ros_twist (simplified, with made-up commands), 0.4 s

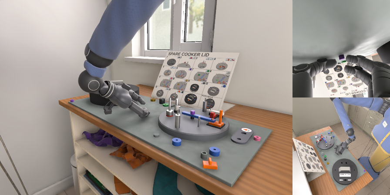R 676 -51 27, 82 19 -55, -4 96 29, 21, tips 0 -23 159, 15 21 161, -15 19 160. Base. Camera 362 -701 278, 43 86 -27, 89 -45 -1

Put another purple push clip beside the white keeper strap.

twist: {linear: {x: -0.002, y: 0.005, z: 0.001}, angular: {x: 0.00, y: 0.02, z: 0.00}}
gripper: {position: 0.023}
thumb: {thumb_x: 0.000, thumb_y: 0.000, thumb_z: 0.000}
index: {index_x: 0.000, index_y: -0.003, index_z: -0.002}
middle: {middle_x: 0.000, middle_y: 0.000, middle_z: 0.000}
cmd_vel: {linear: {x: 0.000, y: 0.000}, angular: {z: 0.000}}
